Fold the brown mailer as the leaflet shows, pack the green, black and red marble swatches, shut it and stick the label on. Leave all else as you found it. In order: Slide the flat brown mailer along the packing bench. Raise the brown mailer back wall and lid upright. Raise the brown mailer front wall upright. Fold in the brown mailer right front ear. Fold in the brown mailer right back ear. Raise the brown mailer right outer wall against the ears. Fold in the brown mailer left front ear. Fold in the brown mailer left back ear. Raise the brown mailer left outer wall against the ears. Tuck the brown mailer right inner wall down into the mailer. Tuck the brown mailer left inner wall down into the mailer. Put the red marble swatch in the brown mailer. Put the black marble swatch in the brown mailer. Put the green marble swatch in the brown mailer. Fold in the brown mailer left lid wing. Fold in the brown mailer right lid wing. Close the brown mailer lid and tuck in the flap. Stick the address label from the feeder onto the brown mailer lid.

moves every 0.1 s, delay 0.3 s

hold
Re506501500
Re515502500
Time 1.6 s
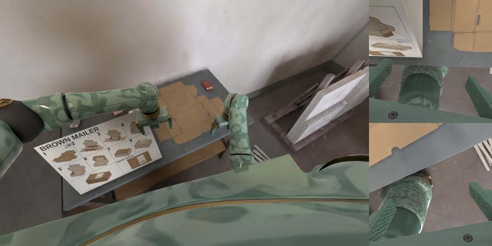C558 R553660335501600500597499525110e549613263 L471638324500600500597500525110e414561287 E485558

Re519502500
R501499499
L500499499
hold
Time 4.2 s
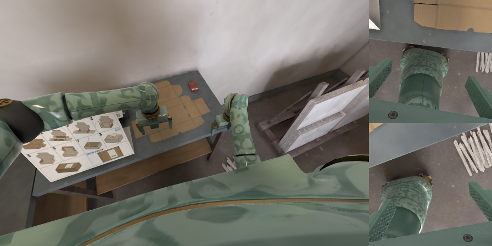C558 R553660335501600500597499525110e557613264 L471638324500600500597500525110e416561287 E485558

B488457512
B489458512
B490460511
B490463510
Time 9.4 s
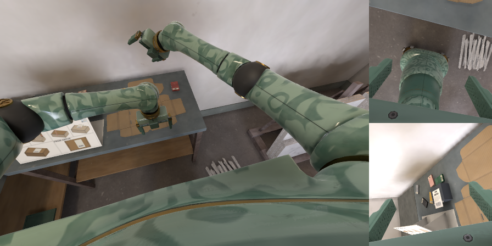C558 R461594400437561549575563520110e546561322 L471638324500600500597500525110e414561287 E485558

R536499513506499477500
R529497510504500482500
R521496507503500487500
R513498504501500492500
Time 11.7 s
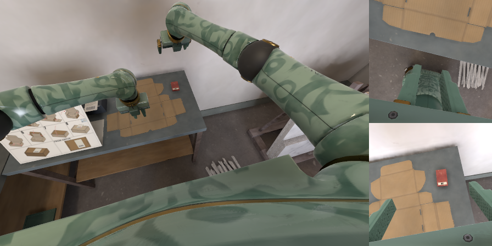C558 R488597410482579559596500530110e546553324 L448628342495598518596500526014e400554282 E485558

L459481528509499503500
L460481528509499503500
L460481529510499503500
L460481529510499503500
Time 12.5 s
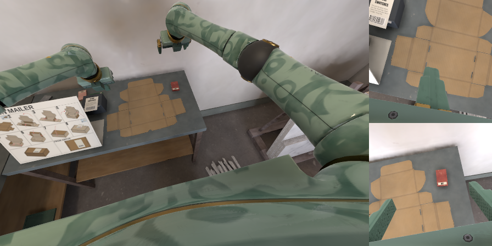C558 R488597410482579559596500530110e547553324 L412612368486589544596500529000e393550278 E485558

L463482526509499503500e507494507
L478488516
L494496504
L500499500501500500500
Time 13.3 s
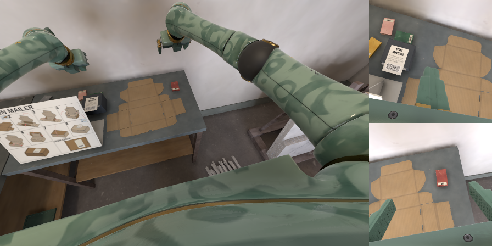C558 R488597410482579559596500530110e546553324 L390601384482579559596500529000e395548280 E485558

L501499499
hold
L501499499
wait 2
R500500499
R500502499 L500502500
R500506499e499510500 L500506499e500512499
R500510500e499518500 L501511499e499520499
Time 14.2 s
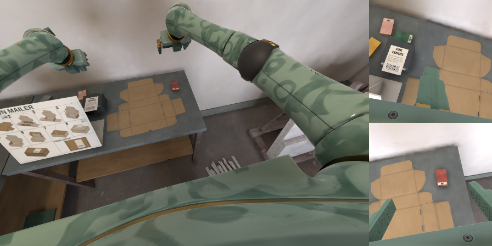C558 R488597410482579559596500530110e546553324 L390601384482579559596500529000e395548280 E485558

R500514500e500522500 L500515500e499523499
R500517500e500524501 L500517500e499524500
R500521499e500526501 L500521499e499527500
R500524499e499527500 L500524499500500500500e500528500
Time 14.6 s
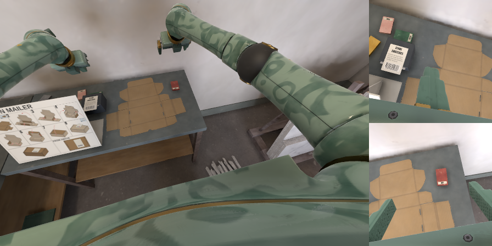C558 R488597410482579558596500530110e546556324 L391602383482579559596500529000e395552279 E485558

R500523500e499526500 L501523500e500526501
R500520500e500524501 L501520500e499524501
R500517499e501522502 L501518499e497522500
R500517499e501522502 L500517499e497521500
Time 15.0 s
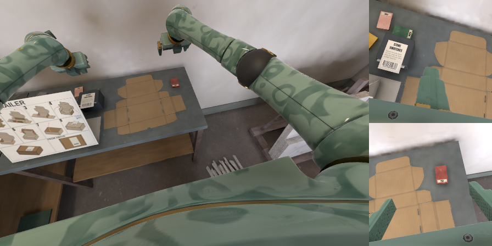C558 R489599409482579558596500530110e546560323 L391604382482579559596500529000e395556278 E485558

R500518499e501523502 L500518499e498522501
R500518500e501523502 L500518500e498522501
R501517500e501522503 L500517500e497521501
R501518499e501523503 L500518499e497522501
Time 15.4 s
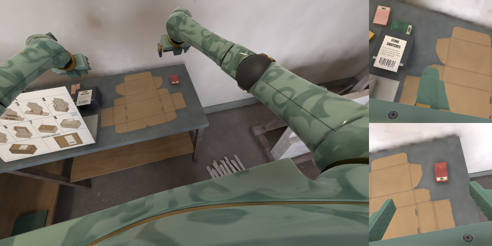C558 R489599407482579559596500530110e547562322 L391604381482579559596500529000e394558277 E485558

R500517500500500500500e501522503 L500517500e497522501
R500520500e501524503 L500520499e497523501
R500520500e501525502 L500520499499500500500e497524501
R500518499e501525503 L501519500e497523501
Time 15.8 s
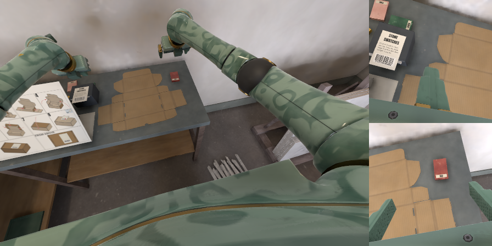C558 R489599406482579559596500530110e548562321 L392604379482579559596500529000e394558275 E485558

R501518499e502525503 L501518500e497523501
R501519499e501525503 L500518500e496523501
R500518500e501524503 L500518500e496523500
R499520500e500525503 L500520499e496524500
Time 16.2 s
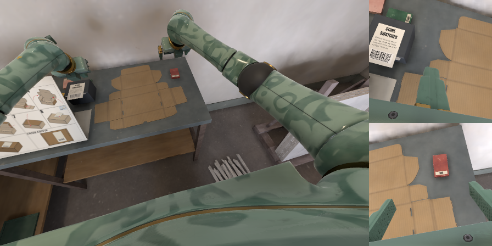C558 R490599403482579558596500530110e550566320 L392604376482579558596500529000e393561273 E485558

R500520499e501525503 L500519499e496524500
R500517499e501524503 L500517500e496523501
R500518500e500525503 L500518500e496523501
R500520500e500526503 L500520500e496524501
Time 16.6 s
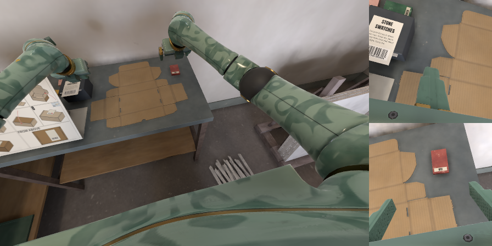C558 R491599401482579558596500529110e551567318 L393604374482579558596500529000e392561271 E485558

R500519499e501526503 L501520500e496524501
R500518499e501525504 L500518499e496524501
R500518499e500526503 L500518499e496525501
R501518500e500527503 L500519499e496525501
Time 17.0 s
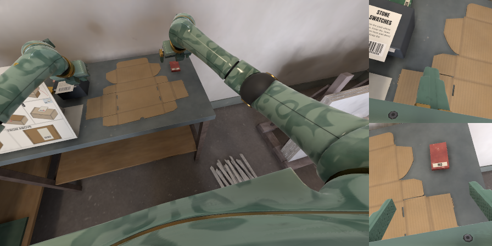C558 R491599398482579559596500530110e552571316 L394604371482579558596501529000e391564268 E485558

R500519500e500527503 L500518500e496524501
R500518500e499527503 L501517500e496525501
R500517499e499528503 L500518499e496526501
R500515499e498527504 L500516499e495525501
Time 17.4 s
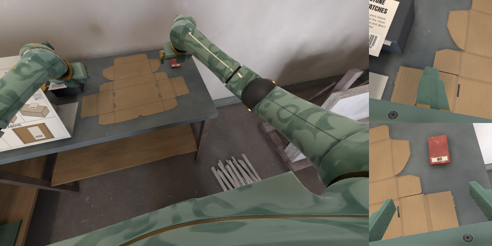C558 R492599394482579558596500530110e553574314 L395604367482579558596501529000e390567265 E485558

R500511499e498525504 L500511500e495523502
R500507499e497518502 L500506500e498517501
Re496510499 Le500510500
R500499499 L501499499501500500500
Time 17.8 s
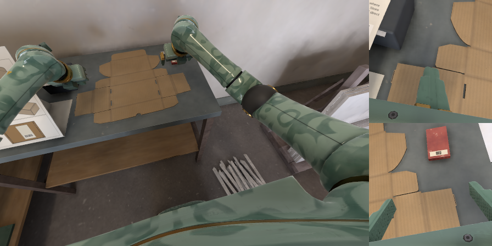C558 R494597390482579559596500529110e554577312 L396602363482579558596501529000e389568261 E485558

hold
hold
hold
E508497
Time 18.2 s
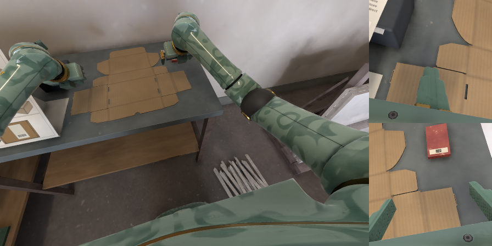C558 R494595389482579559596500529110e553577311 L396600362482579559596500529000e389568260 E485558

E528488
E550478
E559474
E546480
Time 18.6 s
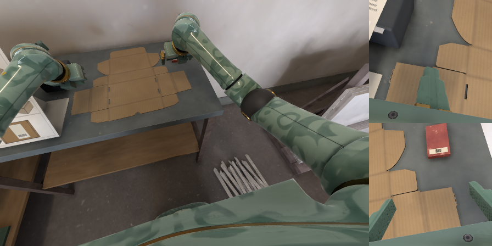C558 R495595389482579559596500529110e554577310 L397600363482579559596500529000e389568261 E486558

L500500499
hold
hold
hold
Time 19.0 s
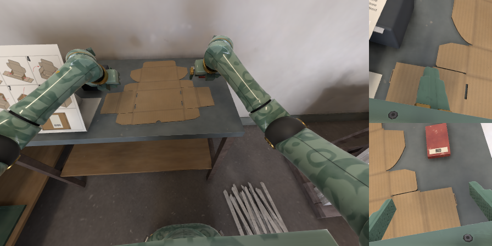C552 R531597385496579561600500506110e570579295 L430602381496579562600500506000e399570284 E499552

hold
hold
R498502516500500500460 L498505515
R496507530500500500460 L496513529
R497517526501500500460 L496524524499500500500
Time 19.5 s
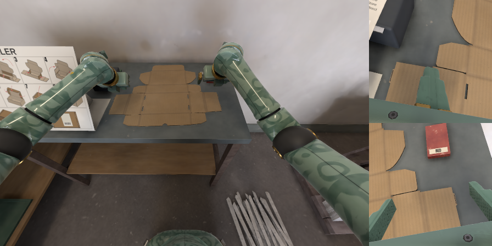C552 R534598384498579561600500504110e572579293 L433602383497579562600500504000e400570286 E500552

R499525514501500500460 L498529511
R500529507501500500460 L500519502
R500529504501500500470 L500506500
R500518502
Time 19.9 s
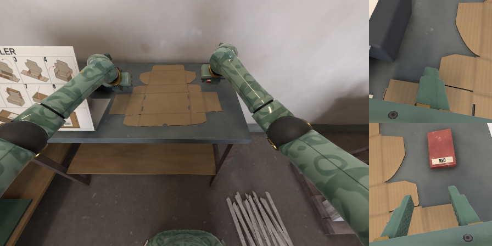C552 R533605394498579561600500504030e566574296 L431612392497579561600500504000e409571291 E500552

R500505500
R500500499
hold
hold
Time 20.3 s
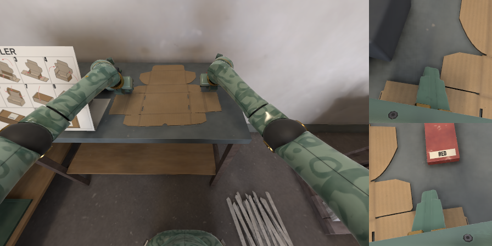C552 R533613395498579562600500504000e564575296 L431613393497579561600500504000e409572291 E500552

hold
R500503499 L500501499
R500509500 L500504499
R500509500 L501506499
L501507499
R500500499 L500507499
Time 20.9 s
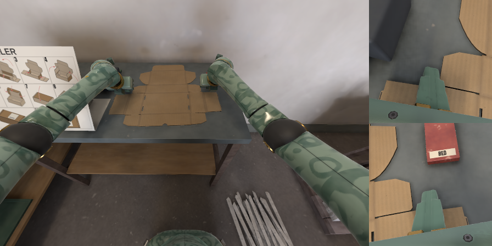C552 R533615395498578562600500504000e564575296 L431614393497579561600500504000e409572291 E500552

R500501500 L500506499
R500502499 L501505498
R500501497 L504504495
R501500487 L506504486
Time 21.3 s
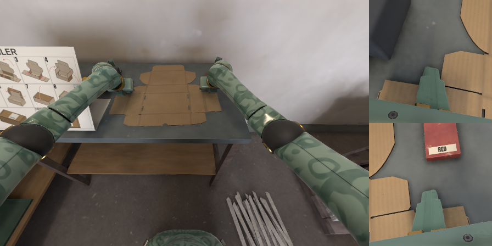C552 R533616396497578562600500504000e564576296 L431615393497578562600500504000e409573291 E500552

R502500471 L507503471
R506501460500501500500 L508502460499501500500
R510502457 L511502458499502500500
R516502457499501500500 L516502461
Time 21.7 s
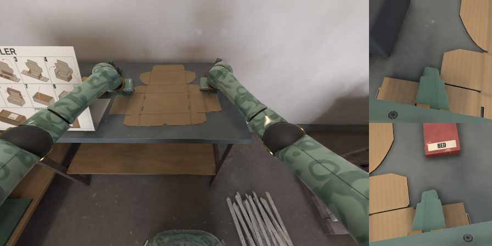C552 R533617393498578562600500504000e566579294 L432615391497578562600500504000e408574289 E500552

R521503459498501500500 L521503463498501499500
R525503461499502500500 L525503465498502499500
R527502464 L528503467499502500500
R528502468499501500500 L530503471499502500500
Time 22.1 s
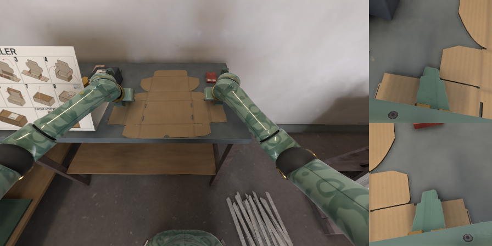C552 R537617375498578563600500503000e577591283 L437615374498578562600500503000e398578280 E500552

R529502471 L530503474
R524502477498501500500 L526503479498501500500
R517502485 L518502486
R510502492499501499500 L511502492
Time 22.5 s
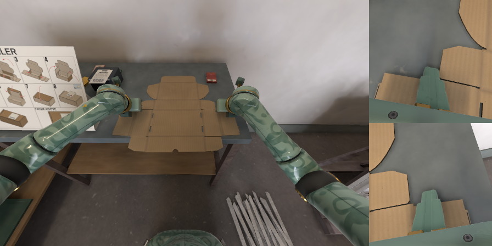C552 R550617358499578563600500501000e592598267 L450615359500578562600500500000e398583276 E500552

L506502496499501499500
hold
hold
R501500503497499507500 L508489491499501500540
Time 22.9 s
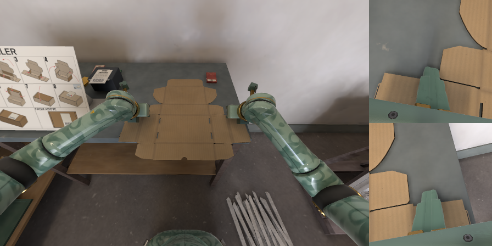C552 R556617352500578563600500500000e596599264 L456615354500578562600500500000e400585276 E500552

R501497508495497514500 L515479481499501500540
R501494511495497517500 L523481474500500500540
R500493510496497517500 L530490469500500500540
R500492510496496517500 L534493466500500500540
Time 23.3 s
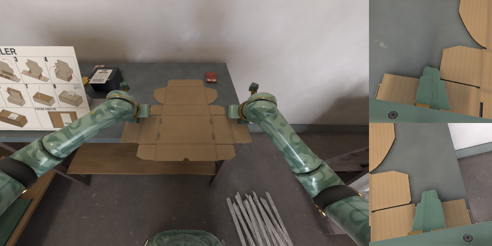C552 R556616353494580560600507501000e597598264 L458612351501579562600500499027e401584277 E500552

R499491511496496517500 L535494466500500500531
R498492512496497517500 L535495466
R497493512496497517500 L534494466e532513503
R497494510496497517500 L534494466499500501500e536514501
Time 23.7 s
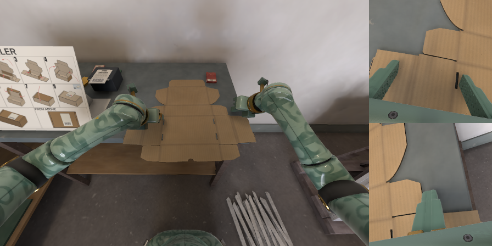C552 R556613358470579554594533505000e599595267 L471607337501579562600500499106e409589278 E500552

R496495507496497516500 L533495467e539517496
R496497506497497514500 L528497473e535517492
R497497505498498511500 L522500480e529515490
R497497505498498509500 L521501483501501500500e534523477
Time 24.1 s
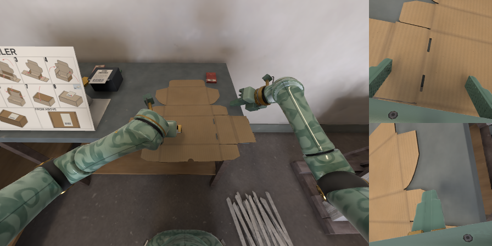C552 R555611363450572548584554506000e598593270 L484606324501579561600500499110e420594279 E500552

R497497506498498510500 L522507485500500500500e542531459
R496496508497498513500 L524520490e526516476
R495495510496497516500 L523527495
R494496512496497516500 L512520500
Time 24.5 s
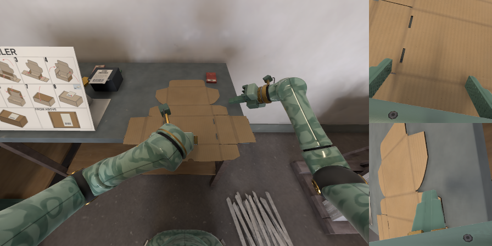C552 R553610366434562542571570506000e596592273 L496605313501579562600499499110e441606267 E500552

R494495511496497516500 L503512500
R496494510496497516500 L499508500
R496494511496497517500 L499509500
R496495512496497517500 L499509501
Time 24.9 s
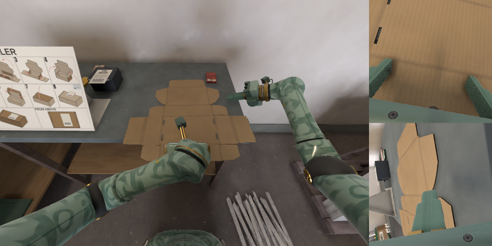C552 R551608370421549537554584505000e592590278 L504614311500579561600500500110e442606267 E500552

R488495509496497514500 L499508501
R470497504 L499504500500500501500
R456500501499500501500
R451500499 L500500500
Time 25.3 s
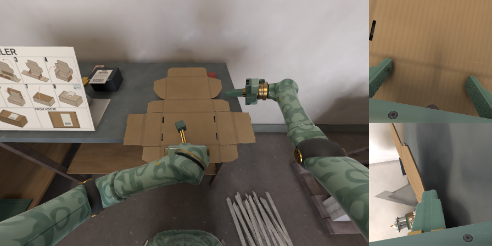C552 R550606375409528530530595502000e585581288 L504618312501579561600499500110e439605269 E500552

R458500499 L500495502
R478500499 L500479506e510499502
L501471514503500500500
L501478526508500500500
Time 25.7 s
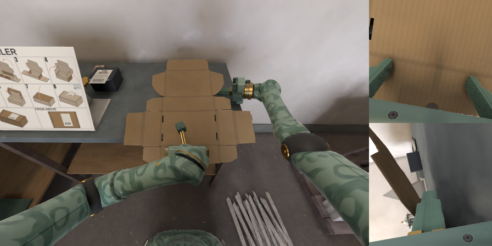C552 R530605376407523528524597500000e575584289 L504619312500579561600500500110e439605269 E500552

L499488537512500500500
L498492542514500500500e481471533
L499495537512500500500e484475526
L500503519e491487512
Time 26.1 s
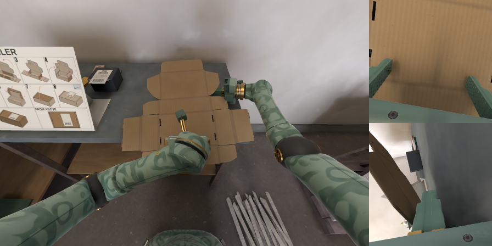C552 R527605376407523528524597500000e574584289 L504609321500574567600500500110e439599277 E500552

L500511504
L499514499
L499514499
L499517498
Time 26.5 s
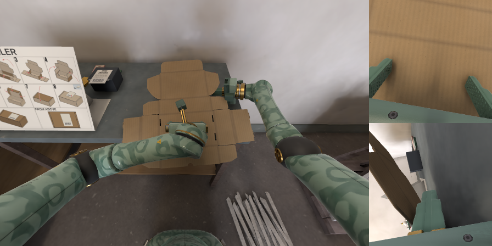C552 R527606376407523528524597500000e575584289 L504609333500565576600500500110e435593284 E500552

L499518498
L499515497
L499510497498500501500
hold
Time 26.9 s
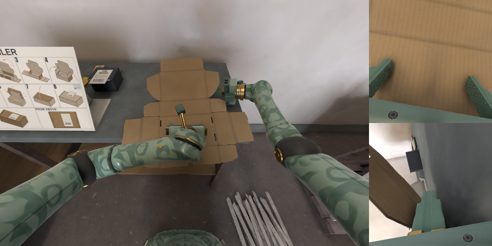C552 R527606376407523528524597500000e574584289 L504613334501563578600499500110e433593284 E500552

hold
R498491498500497503500
R498482495500494507500
R498480494499493508500
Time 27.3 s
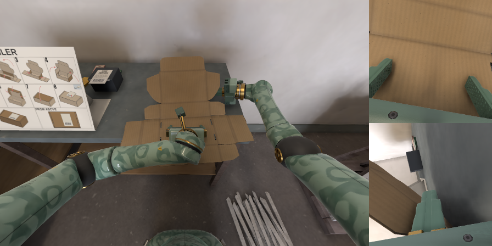C552 R527606376407523528524597500000e575584289 L504614333501563578600499500110e433593283 E500552

R498479493499493507500
R499475485499492507500
R500472475499491506500
R502475467498489504500
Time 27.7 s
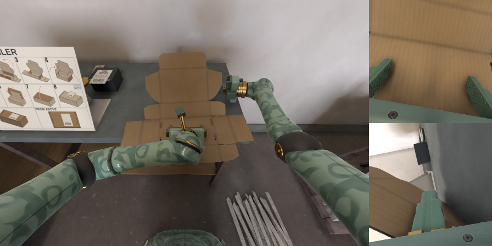C552 R527600375403515521516599501000e574581292 L504614333501563578600499500110e433593283 E500552

R503481462498487501500
R504489458499486498500
R503497456499486494500
R502504457499487490500
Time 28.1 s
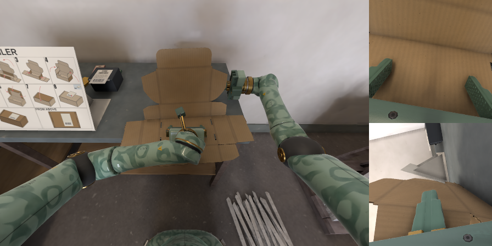C552 R527589365401507508508600501000e577585288 L504614333501563578600499500110e433593283 E500552

R502510460499489486500
R500515466499491484500
R498518475499493483500
R496520485499494482500
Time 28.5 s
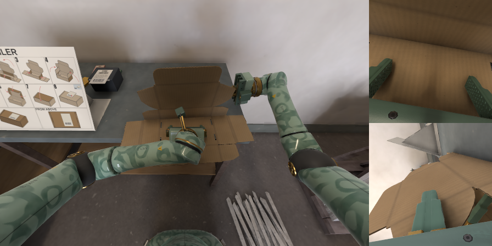C552 R528586346402516489516599502000e585590282 L504614333501563578600499500110e433593283 E500552

R495519494500495482500
R495519499501497482500
R495519502501499482500
R495520504501500481500
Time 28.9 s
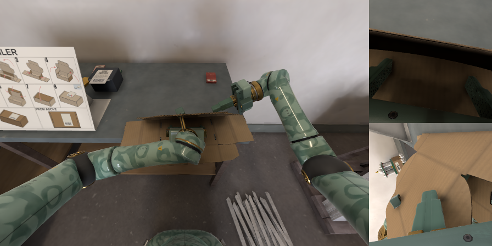C552 R527594334413544477544590503000e591588280 L504615333501563578600499500110e433593283 E500552

R494523505501500481500
R493526504502500481500
R493527504502500481500e486499508
R492530503501500481500
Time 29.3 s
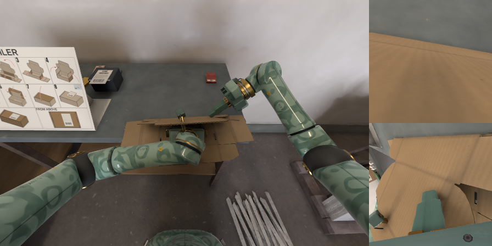C551 R525599335426563477564577506000e591585284 L504615333501562578600499500110e433594284 E500552

R492531502501501482500
R494525500501500488500
hold
R497515497500500499500
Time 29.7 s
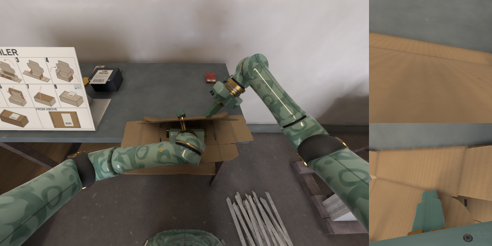C551 R523606338448583478584554507000e585579290 L504615333501562579600499500110e433594284 E500552

hold
hold
R499510497
hold
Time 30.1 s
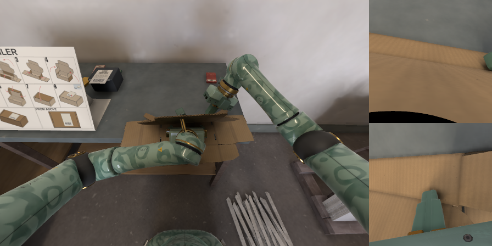C552 R522609338454587479587548508000e584579290 L504614333501562578600499500110e433594283 E500552

hold
R500506497499500501500
R501501497499500503500
R502493498498499508500
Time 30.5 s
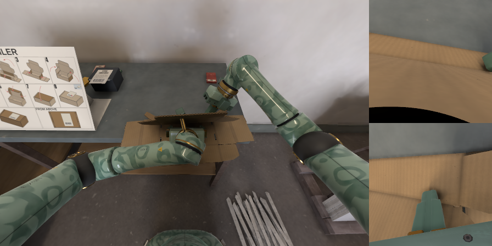C552 R522609338454587480587548508000e584580290 L504614333501562578600499500110e433594283 E500552

R504485499498499514500
R506482501498500518500
R508482503498500519500
R509482506498500519500
